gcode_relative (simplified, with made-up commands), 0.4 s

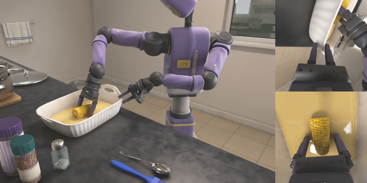R 218 -486 944, 30 -33 -89, -63 -78 8, 68. L 177 -319 975, -14 -83 -55, -8 -54 84, 20. Camera 1047 -295 1366, -92 5 -38, 5 100 -1

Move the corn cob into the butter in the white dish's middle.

T1 G91 G1 X-4.1 Y3.8 Z10.6
T2 G91 G1 X0.6 Y-0.2 Z0.0 A-0.1 B-0.3 C-0.3 S40.1
